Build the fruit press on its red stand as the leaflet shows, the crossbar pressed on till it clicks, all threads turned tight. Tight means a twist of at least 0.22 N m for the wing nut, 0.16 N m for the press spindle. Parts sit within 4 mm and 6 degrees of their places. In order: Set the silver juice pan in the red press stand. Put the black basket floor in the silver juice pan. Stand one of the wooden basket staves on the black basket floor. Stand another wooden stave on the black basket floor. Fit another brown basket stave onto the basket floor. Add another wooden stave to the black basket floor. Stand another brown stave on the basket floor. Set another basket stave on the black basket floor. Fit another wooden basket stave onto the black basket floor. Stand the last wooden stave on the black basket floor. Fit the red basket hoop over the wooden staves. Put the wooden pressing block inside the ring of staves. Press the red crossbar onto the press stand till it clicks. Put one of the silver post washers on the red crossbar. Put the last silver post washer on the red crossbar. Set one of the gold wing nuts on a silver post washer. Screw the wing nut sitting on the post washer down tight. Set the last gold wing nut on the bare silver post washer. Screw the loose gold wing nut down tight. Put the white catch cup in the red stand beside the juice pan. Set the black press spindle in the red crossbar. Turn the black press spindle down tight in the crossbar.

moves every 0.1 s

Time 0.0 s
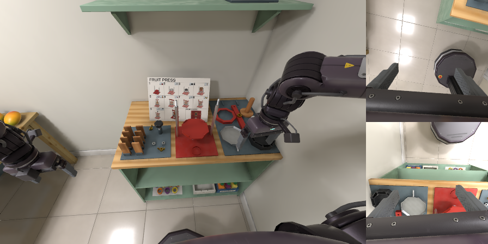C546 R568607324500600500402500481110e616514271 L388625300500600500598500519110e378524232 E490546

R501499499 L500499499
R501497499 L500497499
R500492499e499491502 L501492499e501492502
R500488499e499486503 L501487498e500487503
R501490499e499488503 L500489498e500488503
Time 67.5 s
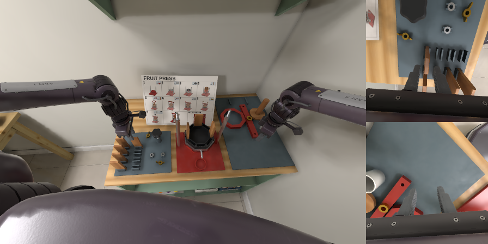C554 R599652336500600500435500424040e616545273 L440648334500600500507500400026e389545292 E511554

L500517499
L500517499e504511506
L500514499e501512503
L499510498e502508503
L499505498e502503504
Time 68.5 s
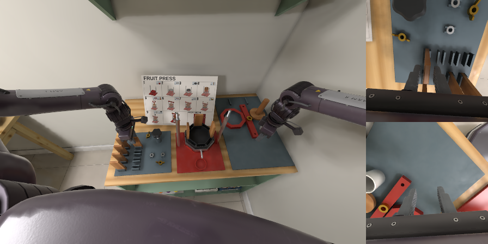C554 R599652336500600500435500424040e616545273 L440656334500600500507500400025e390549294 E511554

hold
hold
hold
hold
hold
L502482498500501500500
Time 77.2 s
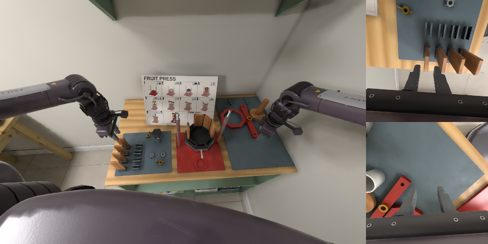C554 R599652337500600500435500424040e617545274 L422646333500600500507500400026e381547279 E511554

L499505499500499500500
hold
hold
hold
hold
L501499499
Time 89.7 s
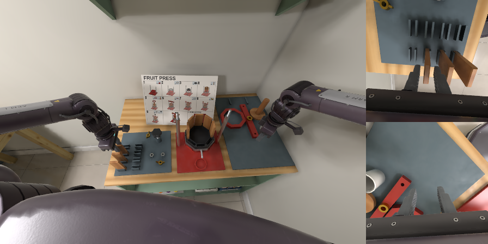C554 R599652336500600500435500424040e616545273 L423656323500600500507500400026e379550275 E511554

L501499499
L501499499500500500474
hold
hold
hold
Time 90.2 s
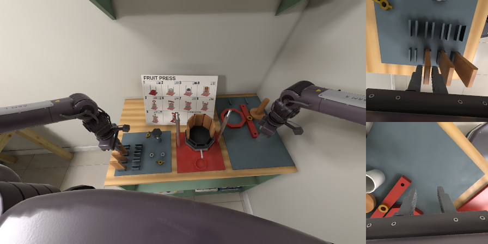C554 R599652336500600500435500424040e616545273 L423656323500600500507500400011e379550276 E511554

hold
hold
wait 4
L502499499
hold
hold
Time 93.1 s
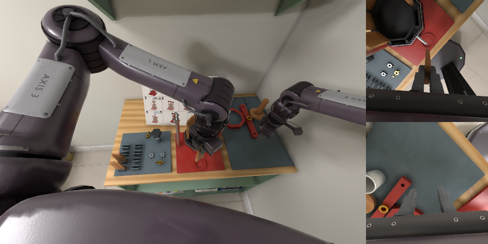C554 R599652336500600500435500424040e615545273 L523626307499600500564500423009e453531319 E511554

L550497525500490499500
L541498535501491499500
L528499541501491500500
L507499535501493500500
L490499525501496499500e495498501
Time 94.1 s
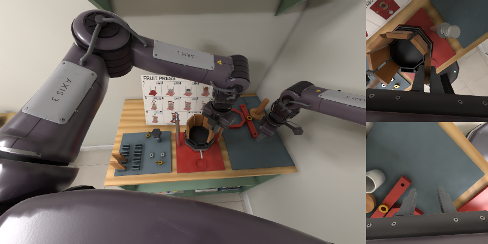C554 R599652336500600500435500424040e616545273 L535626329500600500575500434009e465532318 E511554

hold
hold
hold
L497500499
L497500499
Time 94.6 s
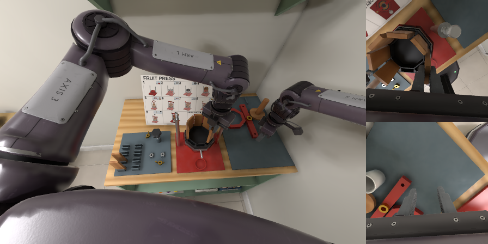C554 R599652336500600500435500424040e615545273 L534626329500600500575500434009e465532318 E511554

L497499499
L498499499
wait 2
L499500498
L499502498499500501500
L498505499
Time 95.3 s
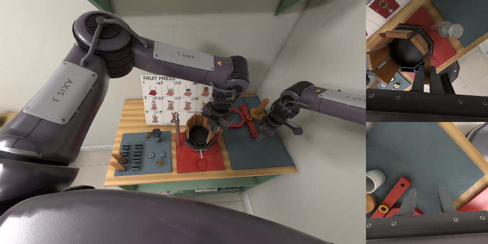C554 R599652336500600500435500424040e615545273 L534627329499600499575500434009e465532318 E511554

L498507499
L499508499
L499510499
L498511499
L498511499
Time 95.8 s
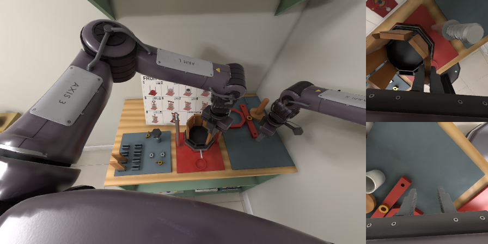C554 R599652336500600500435500424040e615545273 L534632329499600499575500434009e466536318 E511554

L499509499
L499508499
hold
hold
L499500499
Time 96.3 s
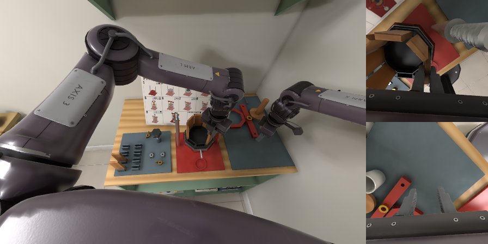C554 R599652336500600500435500424040e615545273 L534635329499600499575500434009e466538318 E511554

hold
hold
hold
L498500499500500499513
hold
hold
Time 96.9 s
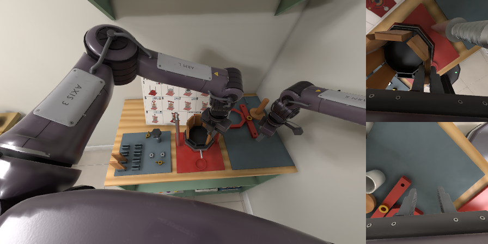C554 R599652336500600500435500424040e615545273 L534635329500600499575500434009e466538319 E511554

L499500499
hold
hold
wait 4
L499499499
L500499499
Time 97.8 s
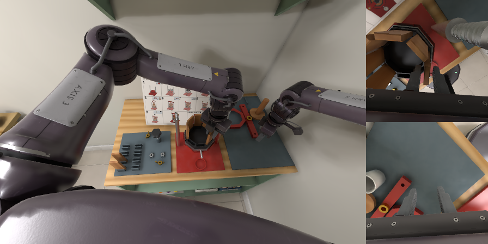C554 R599652336500600500435500424040e615545273 L534635329500600499575500434022e466538318 E511554

hold
hold
hold
L497481498500501500500
L493465497500502500504e493479498
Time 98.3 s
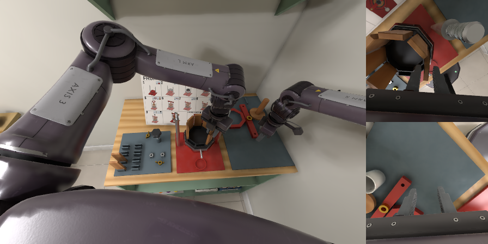C554 R599652336500600500435500424040e615545273 L534630329500600499575500433022e465536318 E511554

L475470490500506500500e475479501
L454484484500510500500e457485503
L441493486500511500500
L438497490500511500500
L438500493500512500500
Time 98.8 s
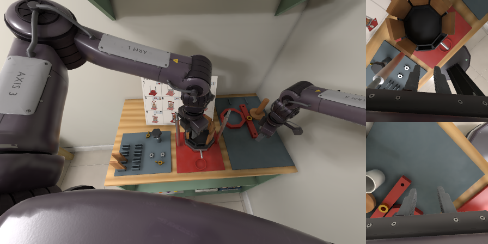C554 R599652336500600500435500424040e616545273 L507623323500600500561500421026e442528318 E511554

L438502494500512500500e445497489
L439503493500511500500e446498484
L439505493500511501500e447502480
L439509493500512501500e448507476
L440512493500512500500e448510471
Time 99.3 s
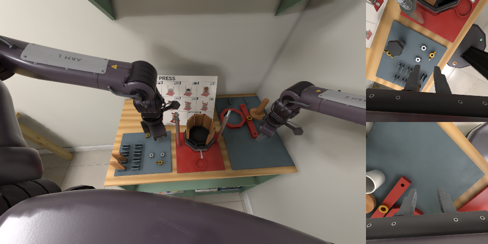C554 R599652336500600500435500424040e616545273 L474627320500600500541500409026e410529308 E511554

L440514492500511500500e451514467
L441516492500511500500e453518462
L442518491500512501500
L443518491500512501500e460530453
L443519491500511500500e464537447
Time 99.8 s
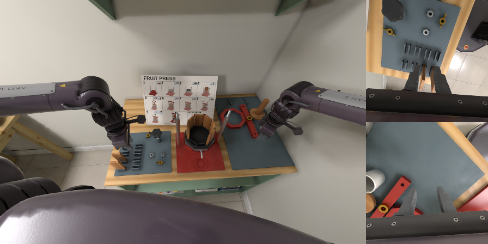C554 R599652336500600500435500424040e616545273 L442637316501600500521500402026e384541284 E511554

L444521491500511500500e473532447
L453522492500510501500
L467521495500508501500
L483513497
hold
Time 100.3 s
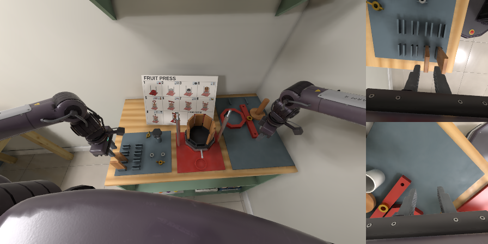C554 R599652337500600500435500424040e616545274 L424646313500600499508499400026e376552264 E511554

hold
L501499499
L500500499
L500506499
L501512499501501500500
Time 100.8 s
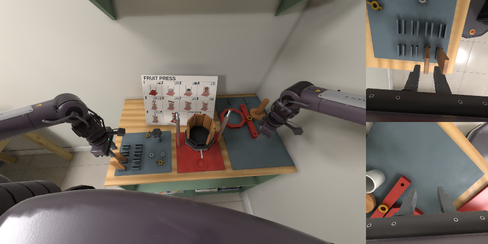C554 R599652337500600500435500424040e616545274 L424648313500600500507500400026e375551265 E511554

L501516500
L501518499
L501515499
L500510499
hold
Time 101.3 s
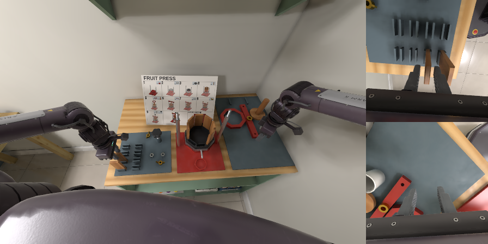C554 R599652336500600500435500424040e616545273 L424656313500600500507500400026e376551269 E511554

hold
L500499499
L500500499500500500474
hold
L501499499
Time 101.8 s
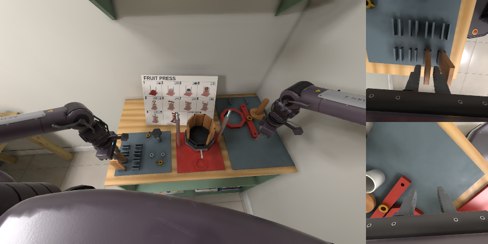C554 R599652337500600500435500424040e616545274 L424657313500600500507500400016e376551269 E511554

hold
hold
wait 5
L501499499
L502499499
hold
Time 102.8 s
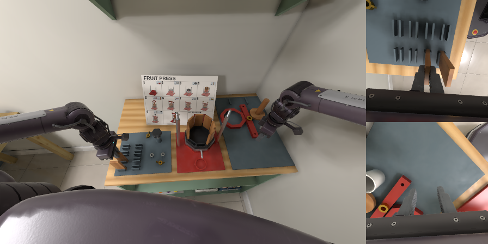C554 R599652337500600500435500424040e616545274 L425656313500600500507500400009e377551269 E511554

hold
hold
L500484499
L504470499500502500500
L521467499500506500500
L540470500500511500500
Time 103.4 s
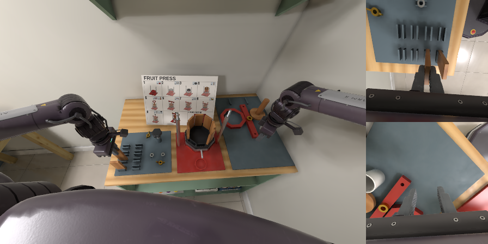C554 R599652337500600500435500424040e616545274 L426648313500600500504500400009e377550268 E511554

L551476502500514500500
L555482502500514500500
L557486501500514500500
L556487500500514500500e541483553
L555487500500514500500e545483548
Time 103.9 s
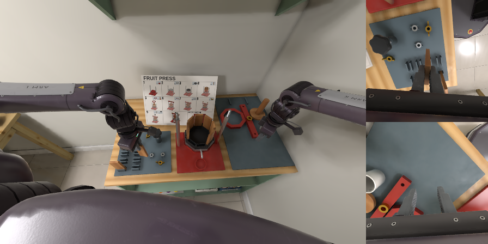C554 R599652336500600500435500424040e616545273 L458637314499600500476500403009e392542296 E511554

L556486501500514499500e549486542
L556486501500514499500e551487536
L556486502500514500500e555484531
L555487503500514500500e556486525
L555487505500514499500e556483517
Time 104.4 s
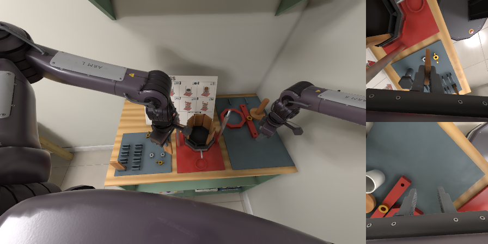C554 R599652336500600500435500424040e616545273 L485630316499600500453500412009e421533315 E511554

L553489511500513499500e555481511
L548491516500513500500e551487507
L536495517501510500500e537495504
L522498516501505499500
L511498514500502499500
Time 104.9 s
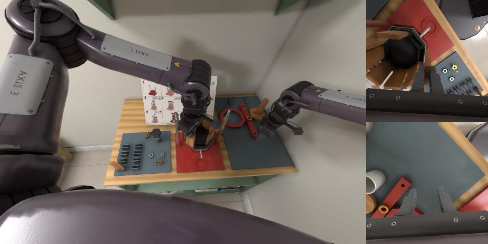C554 R599652336500600500435500424040e615545273 L511626324499600500435500424009e443527318 E511554

L506499509
L502500504
hold
hold
L499499499
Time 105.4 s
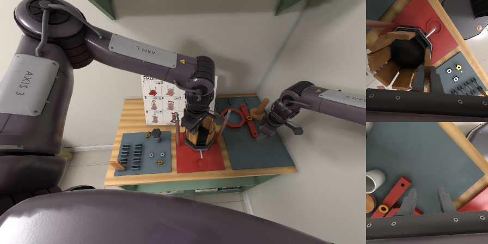C554 R599652336500600500435500424040e616545273 L514626327500600500434500425009e445528318 E511554

hold
hold
L498499499
L497500499
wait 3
L498500500501500500500
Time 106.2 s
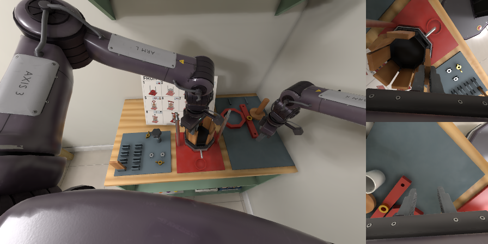C554 R599652336500600500435500424040e616545273 L513626327500600500434500424009e445528318 E511554

L497502500
L498505500501500500500
L498507499
L499508499
L499509499
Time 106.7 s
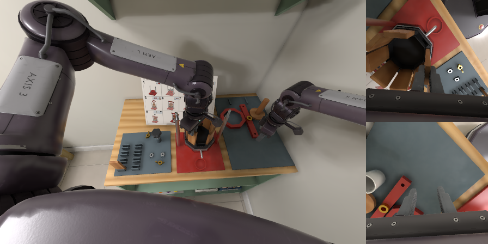C554 R599652336500600500435500424040e616545273 L513629328500600501434501424009e445529319 E511554

L499511499
L499511499
L498510499
L498507500
L499504499
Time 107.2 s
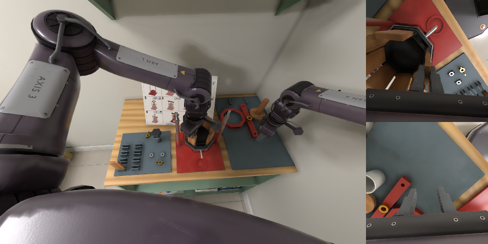C554 R599652336500600500435500424040e616545273 L513635328500600501434501425009e446533320 E511554

hold
hold
L499500499500500500513
hold
hold
hold
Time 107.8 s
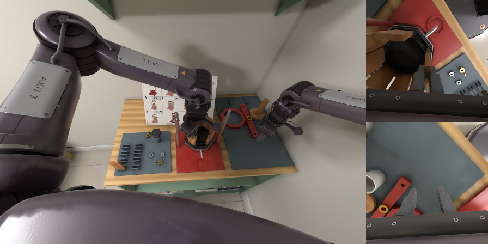C554 R599652336500600500435500424040e616545273 L513635328499600501434501424009e447533320 E511554

hold
hold
hold
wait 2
L498482499500499500500
L495465498500498500504e492480495
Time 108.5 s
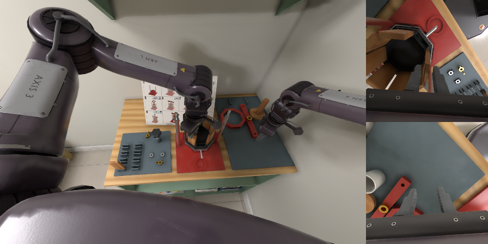C554 R599652336500600500435500424040e616545273 L513630327500600501435501424022e446532319 E511554

L479464493500493500500e477479493
L462472487500489500500
L449488485500487500500
L444504485500487500500
L443513485499487500500
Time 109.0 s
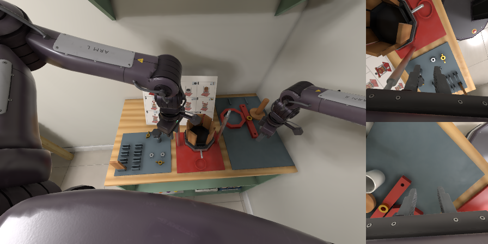C554 R599652336500600500435500424040e616545273 L489623321500600502453501412026e424527314 E511554

L445515484499487500500e451511481
L446516484500487500500e451511476
L446516484500487500500e451515471
L444516484500487500500e451520464
L444515484500487500500e454521457
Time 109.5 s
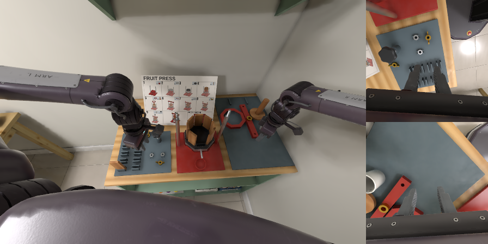C554 R599652336500600500435500424040e616545273 L459632313500600501477501403026e395535298 E511554

L444515484500487500500
L445516484500487500500
L447517484499487500500
L449518485499487501500
Re498501502 L457520487500489501500e487516453
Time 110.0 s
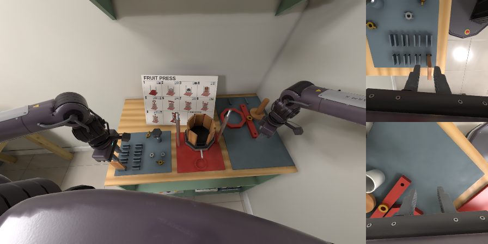C554 R599652337500600500435500424040e616545274 L431642305501600500501500400026e376551265 E511554

Re498501502 L468520490500491501500e494503470
L483513495e497498489
L496504499e499499500
hold
hold
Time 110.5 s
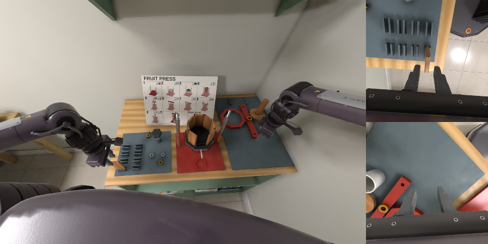C554 R599653337500600500435500424040e616546274 L424647303500600500506500400026e374553256 E511554

hold
hold
L501499498
L502499499
L502499499
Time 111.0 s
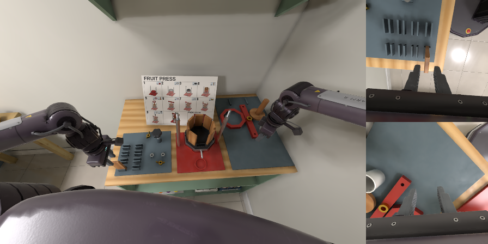C554 R599653337500600500435500424040e616546274 L425647303500600500507500400026e374553256 E511554

hold
hold
L500506498
L500514499
L499518499
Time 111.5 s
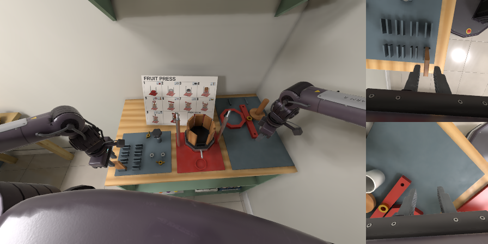C554 R599653337500600500435500424040e616546274 L425651303500600500507500400026e374553258 E511554

L499517499501499500500
L500514499
L500510499
L500505498
hold
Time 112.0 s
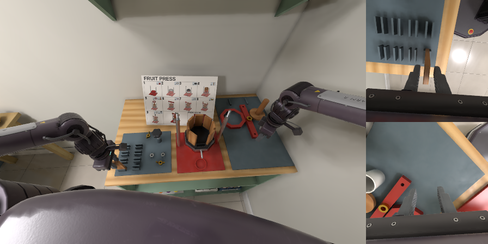C554 R599653337500600500435500424040e616546274 L425657303500600500507500400026e375552261 E511554

hold
L500499499500500500474
hold
hold
hold
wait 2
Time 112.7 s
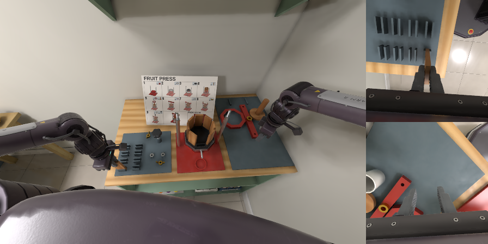C554 R599653337500600500435500424040e616546274 L425657303500600500507500400009e375552261 E511554

hold
hold
L501484499
L505469499
L523467501
L542472503
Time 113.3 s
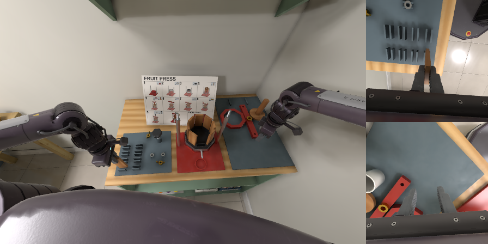C554 R599652337500600501435500424040e617546274 L432646304500600501507501400009e375552261 E511554

L553479504
L557484505
L558487504
L557488503
L557488502500500499500e549486555
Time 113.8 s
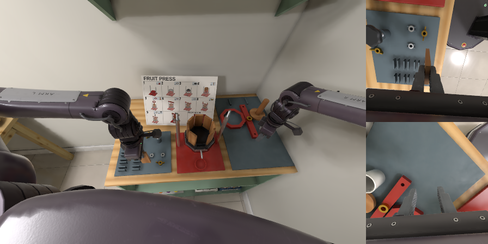C554 R599653336500600500435500424040e616546273 L459638306499600500507500400009e391547295 E511554

L557487503e557479549
L557487504e561474541
L557488504e561477532
L557488504e561478523
L557487504e560481516
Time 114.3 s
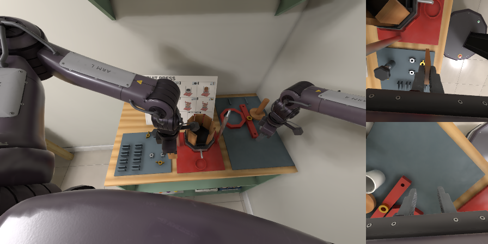C554 R599652336500600500435500424040e616545273 L494630309500600500507500400009e423533316 E511554

L556488505
L555490507
L553492512
L548494518
L531496522e530498498
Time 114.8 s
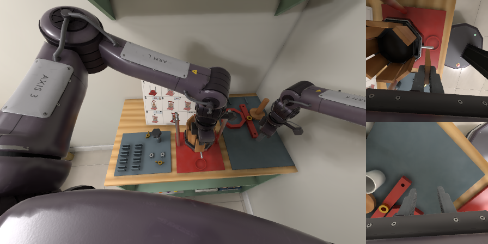C554 R599652336500600500435500424040e616545273 L520626315499600500507500400009e451531319 E511554

L512498522
L501499519
L497499513
L497500506
hold
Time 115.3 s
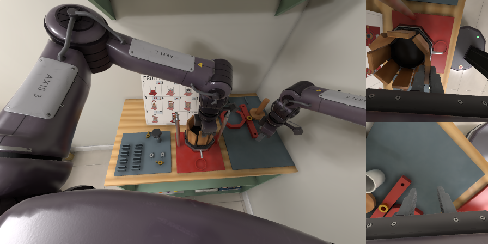C554 R599652336500600500435500424040e616545273 L524626324500600500507500400009e455530319 E511554

hold
L499499499
hold
hold
L497499499
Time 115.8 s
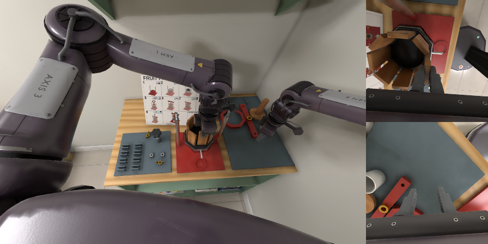C554 R599652336500600500435500424040e616545273 L524626324500600500507500400009e454530319 E511554

L497499499
L497499500
hold
hold
L499501498
